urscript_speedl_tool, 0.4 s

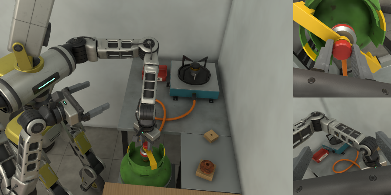R -162 587 637, 77 7 64, 63 10 -77, 110. L 10 939 699, 0 100 0, -72 0 70, 31. Base. Camera 1017, 1 68 73, 100 -1 0

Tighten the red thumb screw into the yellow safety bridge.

speedl(in_tool([0.000, 0.000, 0.000, 0.00, 0.00, 0.00]), a=5) # right
rq_move(0) # right
speedl(in_tool([0.000, 0.000, 0.000, 0.00, -0.01, 2.02]), a=5) # left
rq_move(196) # left
set_base([0.000, 0.000, 0.000])
